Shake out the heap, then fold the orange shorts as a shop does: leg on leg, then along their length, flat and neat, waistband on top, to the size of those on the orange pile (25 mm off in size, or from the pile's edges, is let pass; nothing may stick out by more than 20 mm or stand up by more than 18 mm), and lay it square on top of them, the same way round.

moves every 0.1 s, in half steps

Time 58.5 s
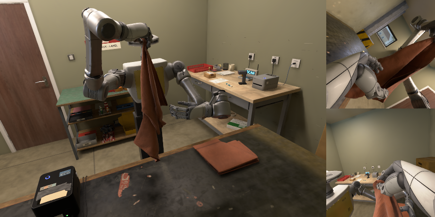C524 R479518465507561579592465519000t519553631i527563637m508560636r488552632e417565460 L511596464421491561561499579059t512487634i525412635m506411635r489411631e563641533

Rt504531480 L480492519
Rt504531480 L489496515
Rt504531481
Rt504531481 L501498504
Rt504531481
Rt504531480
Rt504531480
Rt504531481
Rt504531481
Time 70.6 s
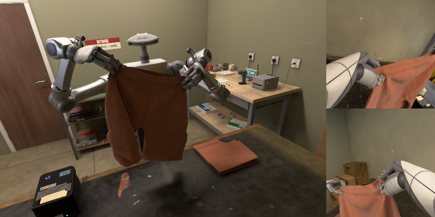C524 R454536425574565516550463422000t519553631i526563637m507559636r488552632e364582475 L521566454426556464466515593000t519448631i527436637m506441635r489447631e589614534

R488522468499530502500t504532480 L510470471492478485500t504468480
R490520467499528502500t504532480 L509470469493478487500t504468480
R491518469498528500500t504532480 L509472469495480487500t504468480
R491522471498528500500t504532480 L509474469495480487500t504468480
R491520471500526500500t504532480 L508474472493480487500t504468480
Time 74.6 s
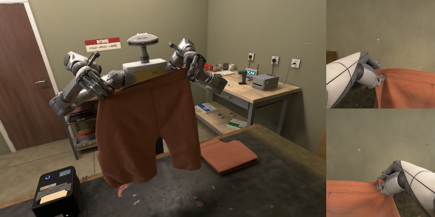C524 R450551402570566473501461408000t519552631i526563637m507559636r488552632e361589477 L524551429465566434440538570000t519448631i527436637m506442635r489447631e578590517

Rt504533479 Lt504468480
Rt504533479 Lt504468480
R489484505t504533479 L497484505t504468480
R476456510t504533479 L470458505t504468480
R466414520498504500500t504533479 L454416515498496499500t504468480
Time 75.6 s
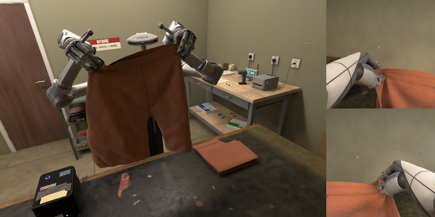C524 R444532406570564468498458409000t519552632i526562637m507558636r488552632e361577477 L517533433468564430438541567000t519448631i527436637m506441635r489447631e570573512

R534722406525480509500t504533479 L538722407525520509500t504468480e533648527
R520648438518486506500t504533479 L525648439516514507500t504468480
R495482514498500499500t504533479 L495484515498500500500t504468480
R466314600480518492500t504533479 L464316601478484493500t504468480e478392476
R458262629473522492500t504533479 L456264627473478490500t504468480e467352475
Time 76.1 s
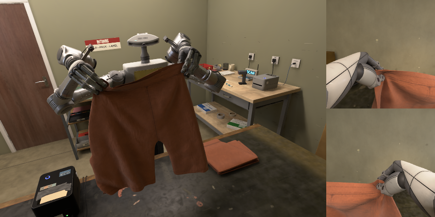C524 R446545400570566474501463407000t519552631i527562637m507559636r488552632e359584477 L518545426465567434439537570000t519448631i527436637m506441635r489447631e572584513

R473348586483514496500t504533479 L473348586484486493500t504468480
R505514497502498501500t504533479 L505516497502500501500t504468480
R536684407522484507500t504533479 L538684409522516507500t504468480e529630518
R544734387527478510500t504533479 L546734389527522510500t504468480e535652529
R526650434t504533479 L528650436t504468480
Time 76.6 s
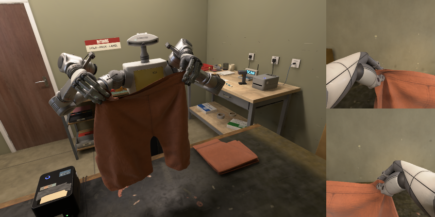C524 R448558396569569481506468406000t519552631i527562637m507559636r488552632e360588477 L520558423461570440442532575000t519448631i527436637m506442635r489447631e573589515

R493478522498500499500t504533479 L495482524496500501500t504468480
R462308609478518493500t504533479 L461312608478484493500t504468480e478388474
R454264630473522492500t504533479 L454266628475480489500t504468480e465350473
R472352582485514495500t504533479 L472350581484486493500t504468480
R504518499502498501500t504533479 L504518499502500501500t504468480
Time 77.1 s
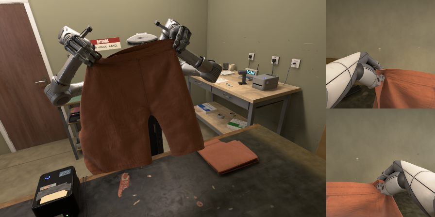C524 R440524416570562464495455411000t519552631i527562637m507558636r488552632e357575479 L512524443471562427437545563000t519448631i527436637m506441635r489447631e569571512

R529684430522482507500t504533479 L531686431522516507500t504468480e536630520
R531732421527478508500t504533479 L535734422527522510500t504468480e543658533
R516648461518486506500t504533479 L520648462t504468480e525604527
R491526525501498504500t504533479m498486492 L495530524502504501500t504468480
R472470581491504504500t504533479 L473476580496498493500t504468480
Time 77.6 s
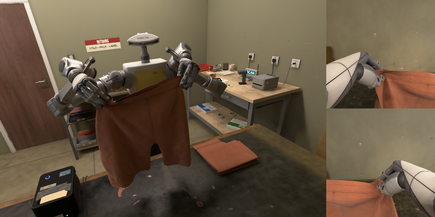C524 R444558406569570480506467406000t519552631i527562637m506559636r488552632e354591482 L516558433461569439442533575000t519448631i527436637m506442635r489447631e575594516

R466470602489506505500t504533479 L464474601495494489500t504468480
R467486596489506507500t504533479 L464488595495492487500t504468480e494482493
R475500578491506506500t504533479 L472502574497494488500t504468480
R483504557493504506500t504533479 L481504558500496492500t504468480e499482496
R489500542497500505500t504533479 L489502542503498495500t504468480e504480499
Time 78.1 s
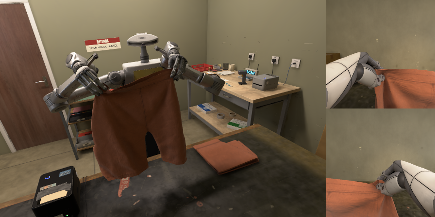C524 R436556426565570470503459409000t519552632i527562637m505558636r488552632e342590494 L508556453471570435442541570000t519448631i527436637m506442635r489447631e574590515

R494496526t504533479 L496498526t504468480e502482500
Rt504533479 Lt504468480e500492500
Rt504533479 Lt504468480
Rt504533479 Lt504468480
Rt504533479 Lt504468480
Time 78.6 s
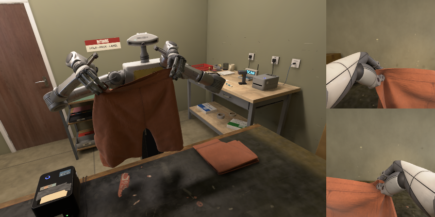C524 R436556428565571471504459409000t519552632i527562637m505558636r488552632e340590495 L508556455471571435442541571000t519448631i527436637m506442635r489447631e575588515

Rt504533479 Lt504468480
Rt504533479 Lt504468480
Rt504533479 Lt504468480
Rt504533479 Lt504468480
Rt504533479 Lt504468480
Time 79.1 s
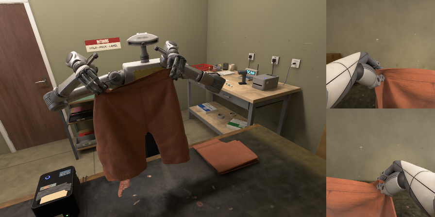C524 R436556429565571471504459409000t519552632i527562637m505558636r488552632e340590495 L508556455471571435442541571000t519448631i527436637m506442635r489447631e574588515

Rt504533479 Lt504468480
Rt504533479 Lt504468480
Rt504533479 Lt504468480
Rt504533479 Lt504468480
Rt504533479 Lt504468480
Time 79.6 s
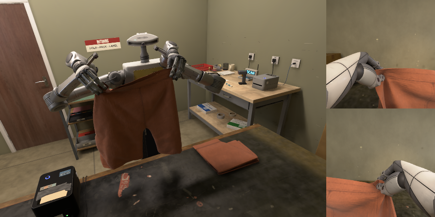C524 R436556428565571471504459409000t519552632i527562637m505558636r488552632e340590495 L508556455471571436442541571000t519448631i527436637m506442635r489447631e574588515

Rt504533479 Lt504468480
Rt504533479 Lt504468480
Rt504533479 Lt504468480
Rt504533479 Lt504468480
Rt504533479 Lt504468480
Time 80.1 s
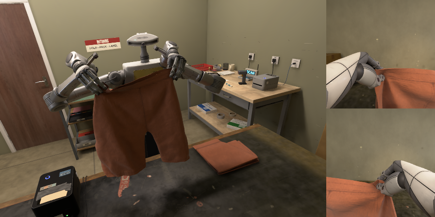C524 R436556428565571471504459409000t519552632i527562637m505558636r488552632e340590495 L508556455471571436442541571000t519448631i527436637m506442635r489447631e574588515

Rt504533479 Lt504468480
Rt504533479 Lt504468480
Rt504533479 Lt504468480
Rt504533479 Lt504468480
Rt504533479 Lt504468480
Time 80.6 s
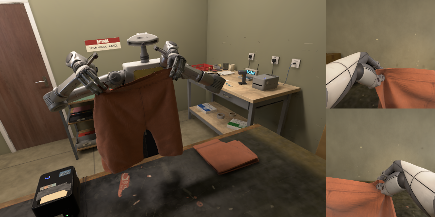C524 R436556428565571471504459409000t519552632i527562637m505558636r488552632e340590495 L508556455471571436442541571000t519448631i527436637m506442635r489447631e574588515

Rt504533479 Lt504468480
Rt504533479 Lt504468480
Rt504533479 Lt504468480
Rt504533479 Lt504468480
Rt504533479 Lt504468480
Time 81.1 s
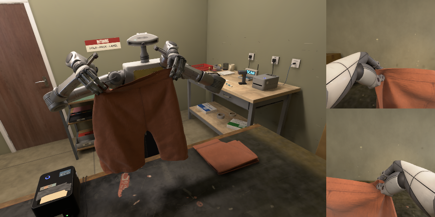C524 R436556428565571471504459409000t519552632i527562637m505558636r488552632e340590495 L508556455471571436442541571000t519448631i527436637m506442635r489447631e574588515

Rt504533479 Lt504468480
Rt504533479 Lt504468480
Rt504533479 Lt504468480
Rt504533479 Lt504468480
Rt504533479 Lt504468480
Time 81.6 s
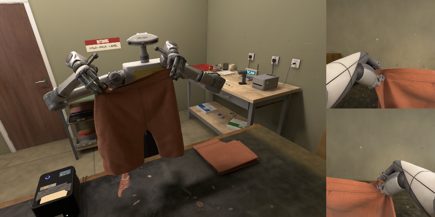C524 R436556428565571471504459409000t519552632i527562637m505558636r488552632e340590495 L508556455471571436442541571000t519448631i527436637m506442635r489447631e574588515

Rt504533479 Lt504468480
Rt504533479 Lt504468480
Rt504533479 Lt504468480
Rt504533479 Lt504468480
Rt504533479 Lt504468480
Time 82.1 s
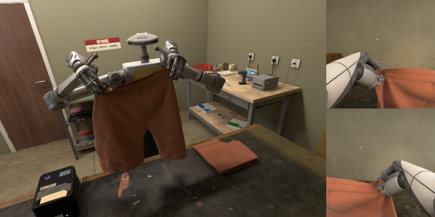C524 R436556428565571471504459409000t519552632i527562637m505558636r488552632e340590495 L508556455471571436442541571000t519448631i527436637m506442635r489447631e574588515

Rt504533479 Lt504468480
Rt504533479 Lt504468480
Rt504533479 Lt504468480
Rt504533479 Lt504468480
Rt504533479 Lt504468480
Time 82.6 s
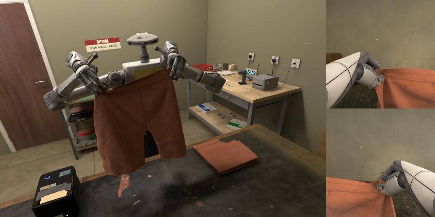C524 R436556428565571471504459409000t519552632i527562637m505558636r488552632e340590495 L508556455471571436442541571000t519448631i527436637m506442635r489447631e574588515

Rt504533479 Lt504468480
Rt504533479 Lt504468480
Rt504533479 Lt504468480
Rt504533479 Lt504468480
Rt504533479 Lt504468480
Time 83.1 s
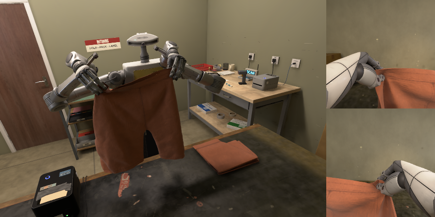C524 R436556428565571471504459409000t519552632i527562637m505558636r488552632e340590495 L508556455471571436442541571000t519448631i527436637m506442635r489447631e574588515

Rt504533479 Lt504468480
Rt504533479 Lt504468480
R497498515500498502500t504533479 L497496515500508500500t504468480e512494507
R484496547502492501500t504533479 L488496546504526501500t504468480e538490524
R475496569507484503500t504533479 L483496568507544503500t504468480e551502535
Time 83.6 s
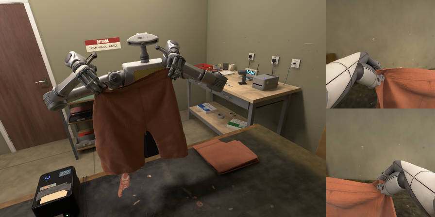C524 R434556433565571474507460409000t519552632i527562637m505558636r488552632e339590498 L506556460464572441450539577000t519448631i527436637m506442635r489447631e578587517

R478494563509478504500t504533479 L487496560509556502500t504468480
R498496511505478505500t504533479 L502496510506554501500t504468480
R537498405492486502500t504533479e543494445 L540496407493534497500t504468480e510554518
R570498307479498497500t504533479e596512391 L575498310478514495500t504468480e488554501
R595494246468510495500t504533479e650532360 L599496247468494493500t504468480e464532478
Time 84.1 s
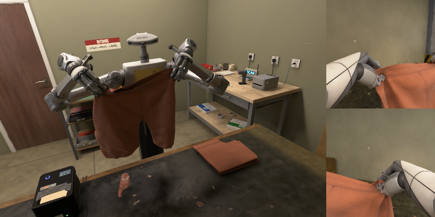C524 R440555414567571477518455412000t519552632i527562637m505558636r488552632e344590491 L512555441450571450477544587000t519448631i527436637m506442635r489447631e584595523

R606488233463520492500t504533479e685536360 L606490231463482492500t504468480e443504460
R600486267463522492500t504533479 L595486264463480492500t504468480e431490452
R583492310468518493500t504533479 L581490309466482494500t504468480e425482450
R569496338472516494500t504533479 L567496339470484495500t504468480
R552520381479512499500t504533479 L548520380478488493500t504468480
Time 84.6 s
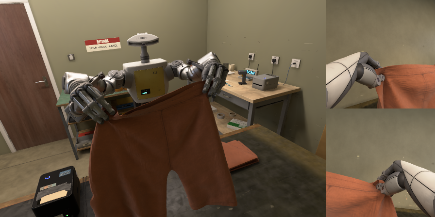C524 R462554358566559453504435424000t519552632i527562637m505558636r488552632e386592465 L534554385462559429470565570000t519448631i527436637m506441635r489447631e568590512

R533560431486508503500t504533479 L529562430489494490500t504468480
R501646498496500511500t504534479 L504648499502500489500t504468480
R479730558506496515500t504534479 L481730560512504489500t504468480e527660553
R458782612510492518500t504533479 L460784612518508490500t504468480e538702592
R448786646513490520500t504533479 L445784644520510489500t504468480e528698619
